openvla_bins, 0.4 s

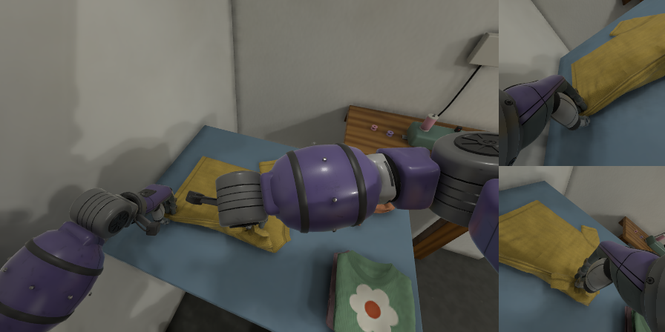R 2 129 516, -5 76 65, 36 -59 72, 0, tips 15 38 124, 21 50 126, 6 50 125, -12 47 122. L -217 132 592, 1 65 76, -19 75 -64, 14, tips 15 -32 125, 21 -61 126, 4 -61 125, -13 -57 122. Base. Head 8 48. Camera 544, 0 -67 -74

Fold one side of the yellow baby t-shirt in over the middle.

128 128 128 128 128 128 0 128 128 128 128 128 128 128 128 128 128 128 128 129 125 131 129 128 128 0 128 124 127 128 136 127 128 134 128 128 132 128 128 128 128 128 128
